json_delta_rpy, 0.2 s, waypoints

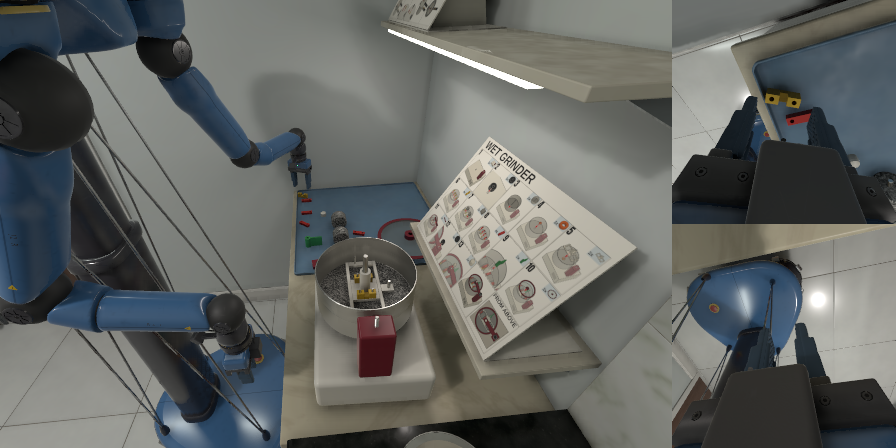R 204 -217 38, -1 0 -100, 0 -100 0, 26. L 331 633 69, 1 -1 -100, 90 -44 1, 57. Base. Camera 409 -620 758, 4 80 -59, 100 -8 -4

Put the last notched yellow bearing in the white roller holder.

{"right": {"position": {"x": 0.1, "y": 0.2, "z": 0.3}}, "left": {"position": {"x": 0.0, "y": -0.4, "z": -6.7}, "rotation": {"roll": 0.0, "pitch": 0.2, "yaw": -0.6}}, "base": {"forward": 0.1, "left": -0.2, "turn_left": 0.0}}
